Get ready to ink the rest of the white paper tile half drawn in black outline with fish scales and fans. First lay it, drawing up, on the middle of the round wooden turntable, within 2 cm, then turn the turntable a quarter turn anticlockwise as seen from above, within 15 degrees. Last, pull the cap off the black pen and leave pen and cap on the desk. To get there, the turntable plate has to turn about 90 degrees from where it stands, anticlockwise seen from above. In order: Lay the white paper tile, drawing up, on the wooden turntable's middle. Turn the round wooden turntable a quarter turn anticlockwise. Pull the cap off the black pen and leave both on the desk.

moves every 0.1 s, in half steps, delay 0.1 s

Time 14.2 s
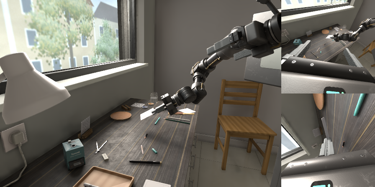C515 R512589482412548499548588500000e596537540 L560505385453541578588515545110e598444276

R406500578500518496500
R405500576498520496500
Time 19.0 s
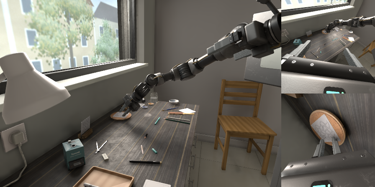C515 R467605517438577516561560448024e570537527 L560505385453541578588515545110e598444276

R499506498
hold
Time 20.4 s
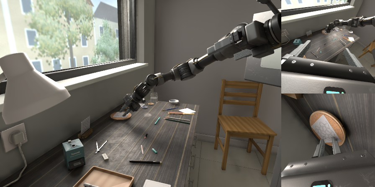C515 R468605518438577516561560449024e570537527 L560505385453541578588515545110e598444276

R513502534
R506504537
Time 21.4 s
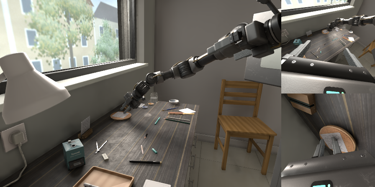C515 R467605530438577516561560449024e571534530 L560505385453541578588515545110e598444276

hold
hold
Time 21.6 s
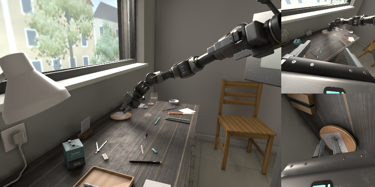C515 R467605530438577516561560449024e571534529 L560505385453541578588515545110e598444276

R500502500
R502494499500502500512 L498504501500498500460
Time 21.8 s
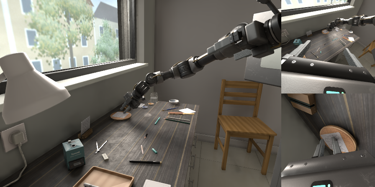C515 R467605530438577516561560449024e571534529 L560505385453541578588515545110e598444276

R504480498 L495512503499496498460
R511460487502496499500 L488526507498492496460
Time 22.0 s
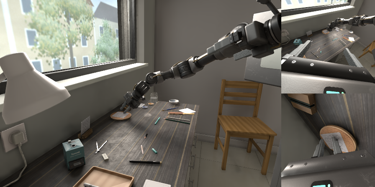C515 R467604530438577517561560448033e571534530 L560505385452541578588515546105e598444276

R518438466505486497500 L480540509498486492460
R523436442508476494500 L474554511498482492460
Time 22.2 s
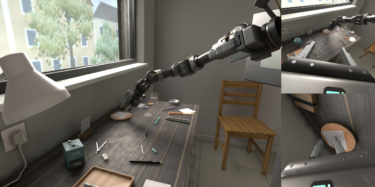C515 R468600529438577516562560450036e572533531 L558508386451542576587514548076e596444277

R522452427511468492500 L473560512497480490467
R520476414512462489500 L470562512497480490500e446516556
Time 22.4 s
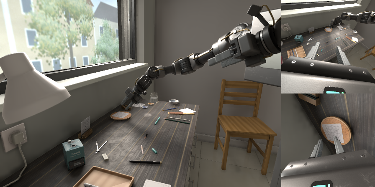C515 R471594523438578513567560457036e573529534 L556513387448544573584511554047e591446281

R518492411512460489500 L470562512497480490500e451512560
R516498412512462489500 L470562512497478490500e452514562
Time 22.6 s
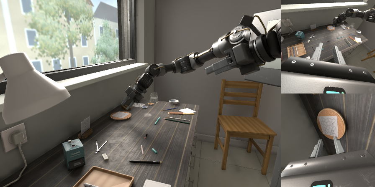C515 R473592515440579509574560469036e572528535 L553519388444547569580509559036e586448286

R517502414512462489500 L473564512497478490500e453520561
R517500414512462489500 L473560512497480490500e456530558
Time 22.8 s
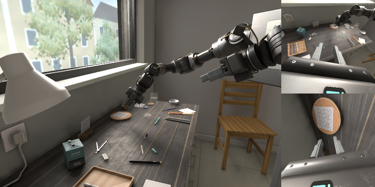C515 R474592506442581505579558481036e571528533 L550525389441549564576507564036e581450291

R517502414512462489500 L473564512497480490500e457530559
R517502414513462491500 L472560511497478490500e461522566
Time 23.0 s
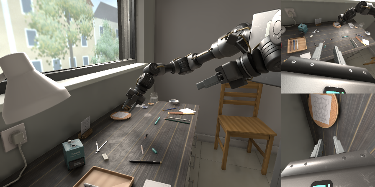C515 R476592498444583501583556494036e569529531 L547531391439552560572505569036e577452297

R517504414513462491500 L472562511497478490500e463524567
R518504415512462489500 L473562512497480490500e467528565
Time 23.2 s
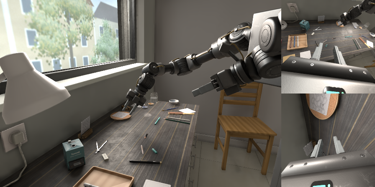C515 R478592490447585498584553507036e566530529 L544537391436555555567503574036e573455303

R518500415512462489500 L473562512496480488500e471522572
R520500414512462489500 L472562511494478489500
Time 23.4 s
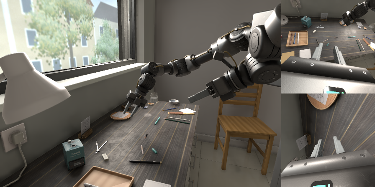C515 R479593482450587495585549520036e563531525 L542543393435557550562502578036e570458309

R520502414514462488500 L472562511495478491500
R518502415514462488500 L474562511497480490500e477540562
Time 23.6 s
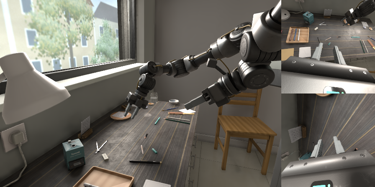C515 R481593473454589493583545533036e559532522 L539549394433560544556501583036e567459316

R518502415513462491500e452494449 L474562511497480490500e478558544
R518502415513464491500e450480454 L473562510497478490500e479570534
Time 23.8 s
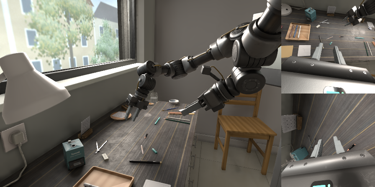C515 R483593465459591492579540545036e555533516 L536555395433563539551500586036e565463323

R520502414512462489500e447470451 L473562510497478490500e482572534
R519502417512462489500e446466445 L474562511497478490500e485578526
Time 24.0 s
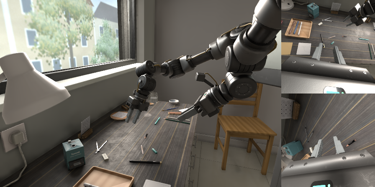C515 R485593457462592491574536556036e550531512 L533562396432565534544499590036e563469326

R520502419512462489500e447464442 L474560511497480490500e489572531
R519500417512462489500e447462435 L474562511496480488500e493574529
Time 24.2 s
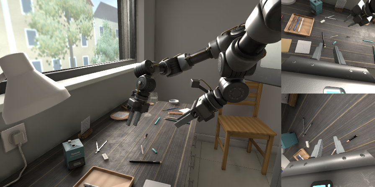C515 R487594449467594490568531567036e545528507 L531567398432568529538499593036e561477329

R519500417514462488500e449462430 L474562511496480488500e496578527
R520500419515464490500e451460426 L474560511497480490500e502572529
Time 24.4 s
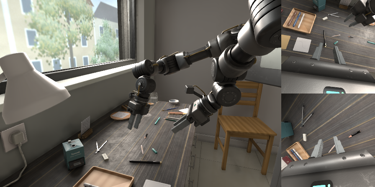C515 R489594441472595490559525576036e540525501 L528573399433571523531498595036e561484332

R520502419513464491500e455458420 L476562511498480492500e501578527
R519500417512462489500e457456416 L475562509496480493500e507578526
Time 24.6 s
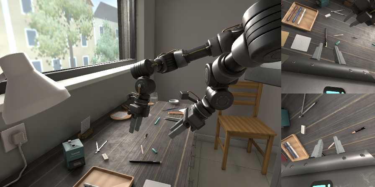C515 R491594433476597492550519584036e535521494 L526579400434573518525498597036e560491334

R518500420512462489500e464454411 L475562509496482493500e507576526
R519502417512462489500e466454403 L475562509498484492500e514576522
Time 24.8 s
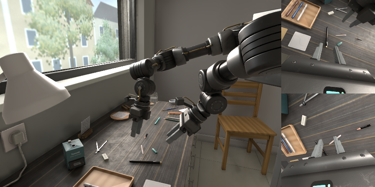C515 R492594427479598493543516589036e531517486 L524584400435574514520499598036e561499337

R517508418513462491500e474456396 L475562509499486494500e512566523
R511518424513464491500e484470393 L478560505499488494500e514558522
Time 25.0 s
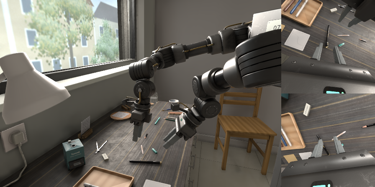C515 R494595418485599495528509596036e528512477 L521592402437577509513499599036e562506339

R505530429511466492500 L478554505498490496500e514552518
R497542443510474493500 L481548503e516550512
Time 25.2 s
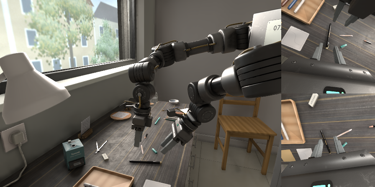C515 R495597410488599498517504599036e526509466 L518598402438578506509500600036e563511341

R488550465506484494500 L485540501499496498500
R485546485504492498500 L488530499
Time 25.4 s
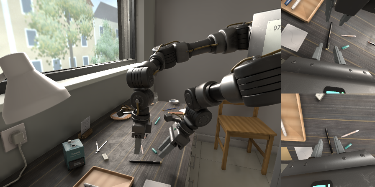C515 R494601405491600500508500600036e526510457 L517602402438578504507500600036e565517343

R489532497 L492520502
R494520501 L496510502
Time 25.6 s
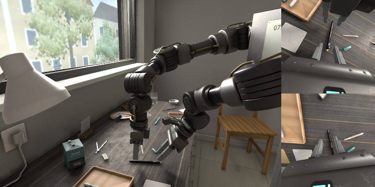C515 R493605404492600501506499600036e527512451 L515605402439579504507500600036e566519344

hold
hold
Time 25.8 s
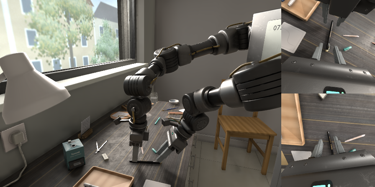C515 R492607404491600501506500600036e527513450 L515606403439579504507500600036e566519344

hold
L499500498500498500500
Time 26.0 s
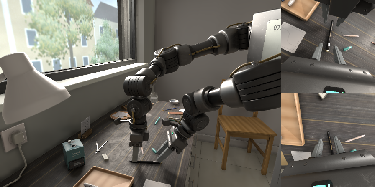C515 R492607404491600501506500600036e528513450 L515606403439579504507500600036e566519344

L500500500
hold
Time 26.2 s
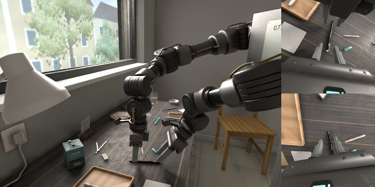C515 R492607404491600501506500600036e528513450 L515606402439579504506500600036e566519344

hold
R500504500 L500502500500502500500
R500508500500502500500 L499508498e504514491
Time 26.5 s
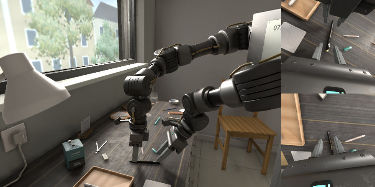C515 R492607404491600501506500600036e527513450 L515606403439579503506500600036e566520344

R498516501 L499516498500502500500e507522492
R497522499 L499522498e510526493
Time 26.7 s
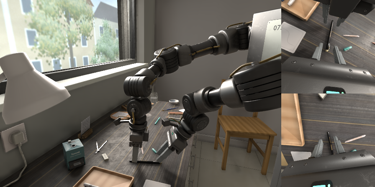C515 R492608404491600501507500600036e528514450 L515606403439579504507500600036e566520344

R498522501500502500500 L497522499
R500520500 L499520498
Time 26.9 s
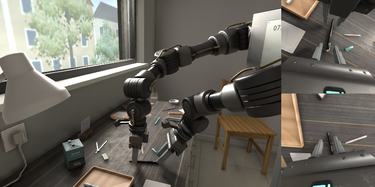C515 R492610404491600501507500600036e528515449 L515608402439579504507500600036e567523343

R500514500 L500516500
R502510499
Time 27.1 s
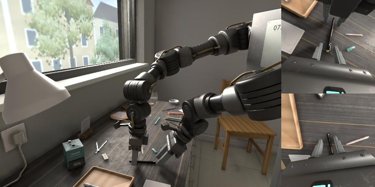C515 R492612404491600501508500600036e529516448 L515611402439579504507500600036e568524343

L500504500
L502500499500502500500
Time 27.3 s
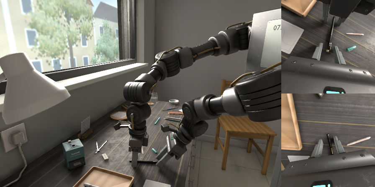C515 R492613404491600501508500600036e529517448 L515612402439579504507500600036e568525344

hold
L500500500
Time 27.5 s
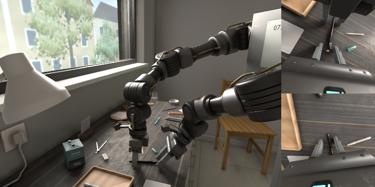C515 R492613404491600501508500600036e529517448 L515612402439579504507500600036e568525344

hold
hold
R500500500500500500464 L500500500500500500464
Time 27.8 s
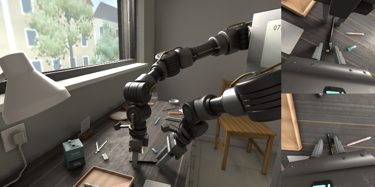C515 R492613404491600501508500600036e529517448 L515612402439579505508500600036e568525343

hold
hold
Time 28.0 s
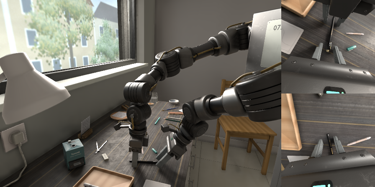C515 R492613404491600501508500600036e529517448 L515612402439579505508500600036e568525343

hold
L502500499
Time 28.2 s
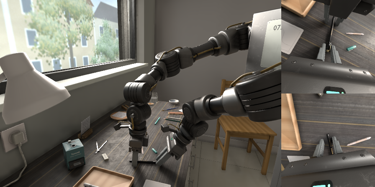C515 R492613404491600501508500600028e529517448 L515612402439579505508500600018e568525343

hold
hold
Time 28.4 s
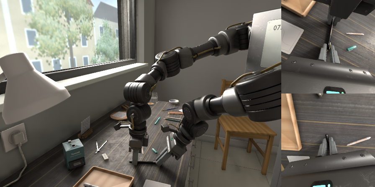C515 R492613404491600501508500600009e529517448 L515612402439579504508500600012e568525343

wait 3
R500496500 L501496502
R500490500 L501492502
R497486499 L503488501
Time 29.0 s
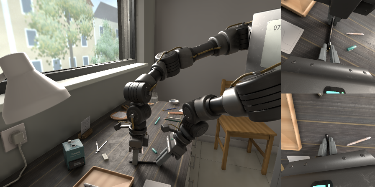C515 R492613404491600501508500600009e529517448 L515612402439579504508500600012e568525343

R497486499 L506488499
R497490499 L513490500
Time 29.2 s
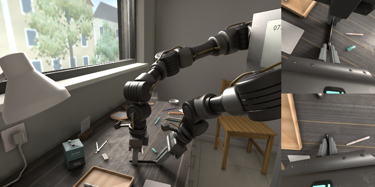C515 R492612404491600501508500600009e529516449 L515610402438579504508500600012e568524343

R494492501 L520494499
R489496501 L527498499
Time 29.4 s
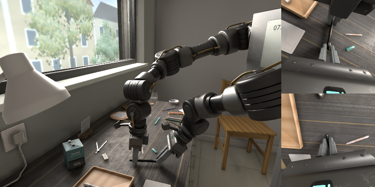C515 R492611404492600501508500600009e528516449 L515610402438578504507500600012e567524342

R494498501 L526498497
R496500500 L529500498
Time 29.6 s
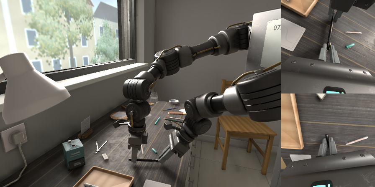C515 R491610404491600501508500600009e528515448 L518609402439579505508500600012e567524341

R494502501 L530502497
R494506501 L526506497
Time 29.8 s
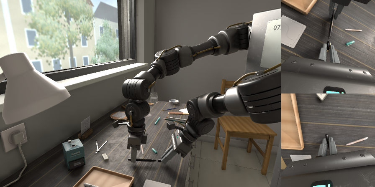C515 R490610404491600501508500600009e528515448 L521609402439579505508500600012e568524341

R496508500 L521508498
R496510500 L515510499
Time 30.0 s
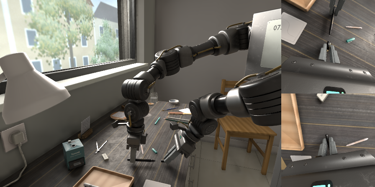C515 R490611404491600501508500600009e529515447 L523609402439579505508500600012e568525340

R497510499 L512512501
R498510501 L507510501
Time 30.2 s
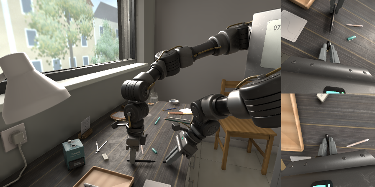C515 R489612404491600501508500600009e529516447 L525610401439579505508500600012e568526339

R500508500 L504508500
hold
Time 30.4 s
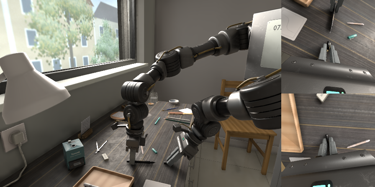C515 R489613404491600501508500600009e529517446 L525611401439579505508500600012e569527340

hold
R500502500500500500531 L500502500500500500528
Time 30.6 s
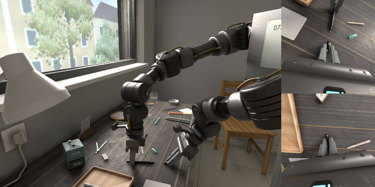C515 R489613404492600501508500600009e529517446 L526612402438579505508500600012e569527340

hold
hold
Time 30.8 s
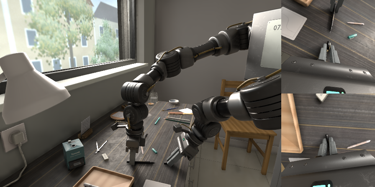C515 R489613404492600501508500600009e529517446 L526612402438579505508500600012e569527340

hold
L499502503
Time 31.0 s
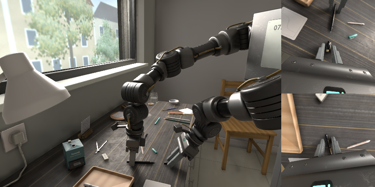C515 R489613405492600501508500600023e529517446 L526612401438578505508500600023e569527339

R499500498
R499498498 L498500501
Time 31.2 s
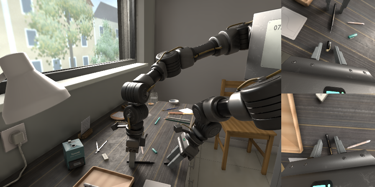C515 R489613404492600501508500600040e529517446 L526612401438579505508500600039e569527339

R499488498 L498490501
R501474502 L500476500
